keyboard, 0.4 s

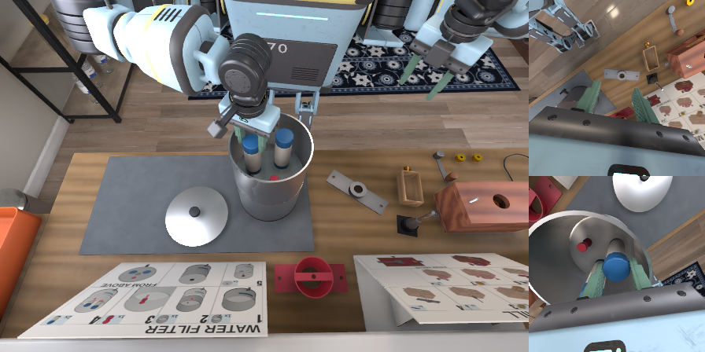R -28 468 324, 0 100 0, -90 0 44, 42. L 340 384 417, 0 100 0, 70 0 -71, 56. Base. Camera 750, 0 89 45, 100 0 0

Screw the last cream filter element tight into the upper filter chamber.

R> w1 e48 x10
